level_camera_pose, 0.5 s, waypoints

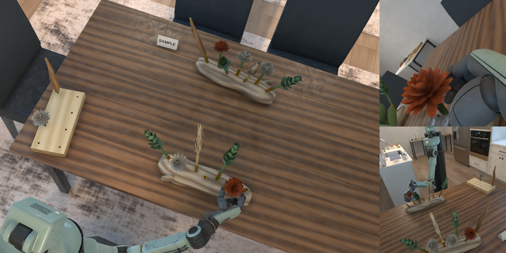R 322 1618 554, 11 11 99, 99 9 -12, 30, tips 20 31 148, 31 80 150, 9 80 150, -13 49 76. Camera 1746, 8 89 46, 100 -9 0
R581904388511511599599509488030t500500500i500500500m500500500r500500500

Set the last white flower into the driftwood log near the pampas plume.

R580906384r500499504
